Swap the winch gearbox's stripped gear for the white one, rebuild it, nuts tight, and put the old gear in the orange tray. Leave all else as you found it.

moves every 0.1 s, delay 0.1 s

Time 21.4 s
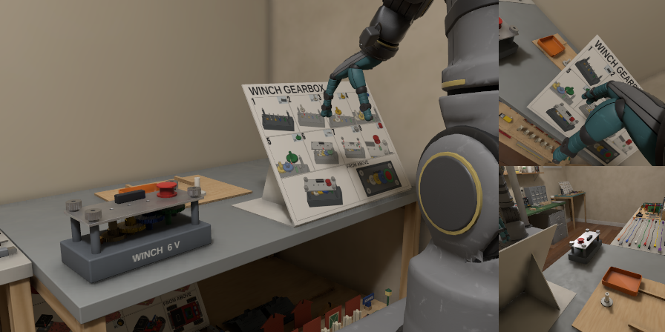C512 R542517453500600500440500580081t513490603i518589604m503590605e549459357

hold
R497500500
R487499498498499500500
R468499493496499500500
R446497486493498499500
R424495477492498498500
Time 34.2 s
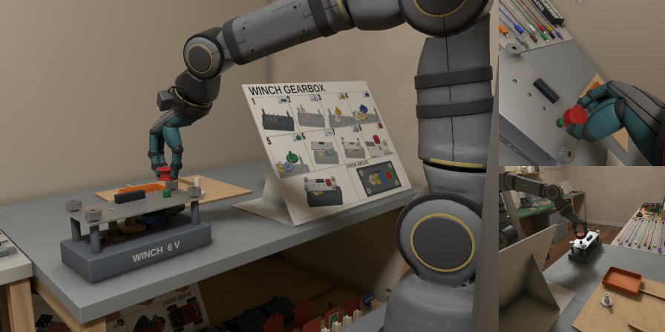C512 R466539436500600500431500572020t513523604i520554605m505556606e553479380

R526508543501513501500
R530515550502517501500
R531523553502520501500
R531530552503521500500
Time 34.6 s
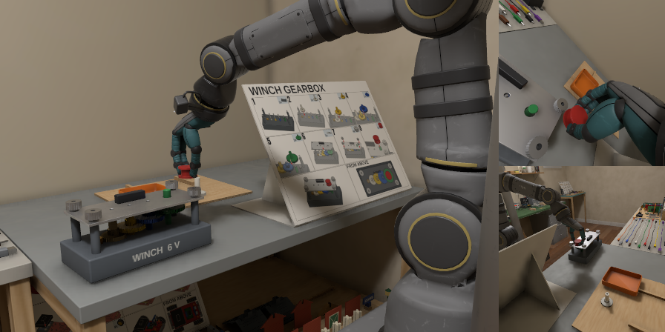C512 R474543450499600502444498583020t513523604i520554605m505556606e552479382

R528539548503522500500
R525546542503522499500
R519549531503519500500
R513548522502516500500
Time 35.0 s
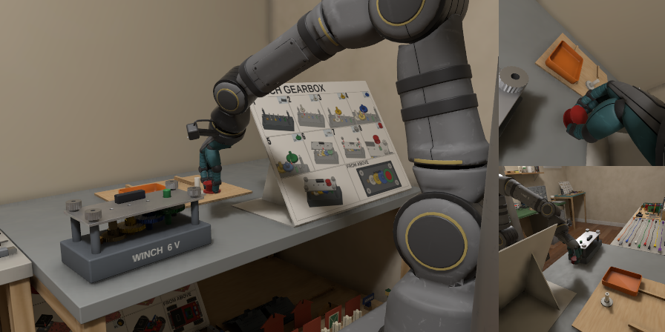C512 R481554463500600504462497593020t513523604i520554605m505556606e547480386

R507540512502510500500
R503531506501506500500t502514496i498491497m500492497
R502518503t501505499i499497499m500497499
R501509501t500499500i500501500m500501500
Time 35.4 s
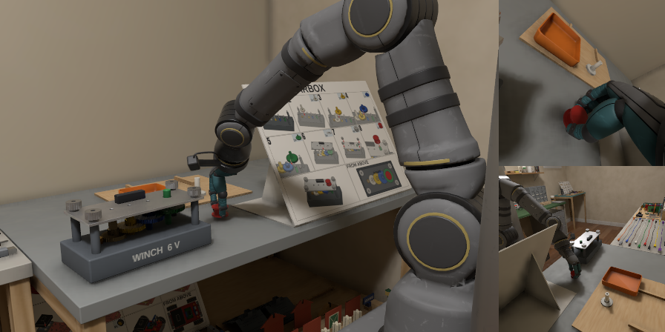C512 R484567468501600505473495596020t513523604i520555605m504556606e541482391

Rt500499500i500501500m500502500
Rt500498500i500502500m500503500
Rt500498500i500502500m500503500
Rt500494500i500507500m500506500
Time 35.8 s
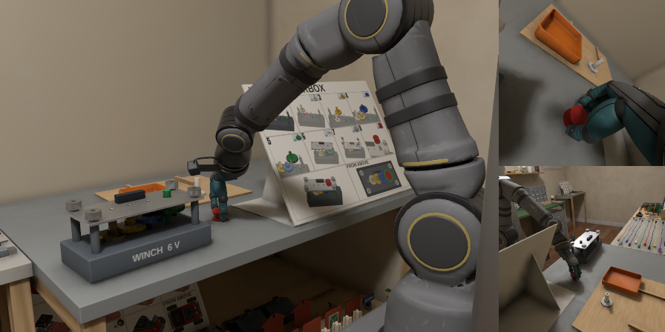C512 R484568468501600506474495596024t513521604i520557605m504558606e540483392

Rt500487500i500513500m500510500
Rt500485500i500510500m501509500
Rt500487500
Rt500491500i500501500
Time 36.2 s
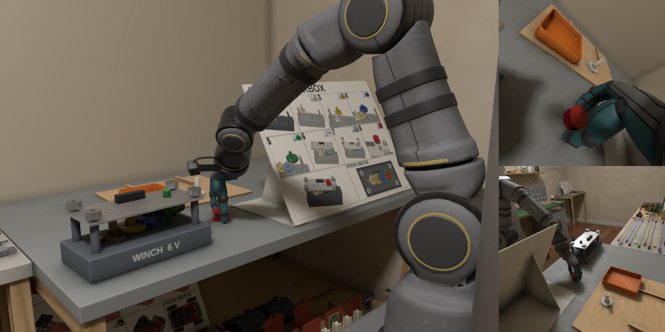C512 R484568468501600506474495596048t512508604i520569606m505568606e540483392

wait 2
Rt501499500
Rt501501500
Rt501502500
Rt501503500
Rt501504500
Rt500504500
R500498501t500506501i500495500m500494500
R500493501t500506501
